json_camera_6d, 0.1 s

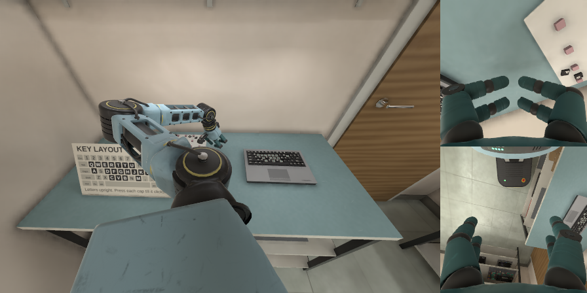R 230 131 65, 0 74 67, -22 -66 72, 112, tips 19 -66 131, 19 66 131, -19 66 131, -19 -66 131. L -20 -14 782, 19 57 80, -75 -45 49, 11, tips 19 14 109, 19 -14 109, -19 -14 109, -19 14 109. Base. Head 77 42. Camera 1376, 0 -74 -68
{"right": {"position": [0.230, 0.131, 0.065], "rotation": [-0.976, 0.146, -0.164, -0.220, -0.658, 0.720], "gripper": 0.112, "thumb": [0.019, -0.066, 0.131], "index": [0.019, 0.066, 0.131], "middle": [-0.019, 0.066, 0.131], "ring": [-0.019, -0.066, 0.131]}, "left": {"position": [-0.020, -0.014, 0.782], "rotation": [-0.636, 0.693, -0.341, -0.749, -0.445, 0.491], "gripper": 0.011, "thumb": [0.019, 0.014, 0.109], "index": [0.019, -0.014, 0.109], "middle": [-0.019, -0.014, 0.109], "ring": [-0.019, 0.014, 0.109]}, "base": [0.000, 0.000, 0.000], "head": [1.350, 0.740]}

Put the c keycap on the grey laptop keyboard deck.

{"right": {"position": [0.230, 0.130, 0.065], "rotation": [-0.976, 0.147, -0.163, -0.220, -0.659, 0.720], "gripper": 0.112, "thumb": [0.019, -0.066, 0.131], "index": [0.019, 0.066, 0.131], "middle": [-0.019, 0.066, 0.131], "ring": [-0.019, -0.066, 0.131]}, "left": {"position": [-0.105, -0.023, 0.793], "rotation": [-0.382, 0.801, -0.461, -0.917, -0.267, 0.297], "gripper": 0.012, "thumb": [0.019, 0.013, 0.109], "index": [0.019, -0.014, 0.109], "middle": [-0.019, -0.013, 0.109], "ring": [-0.019, 0.013, 0.109]}, "base": [0.000, 0.000, 0.000], "head": [1.348, 0.740]}
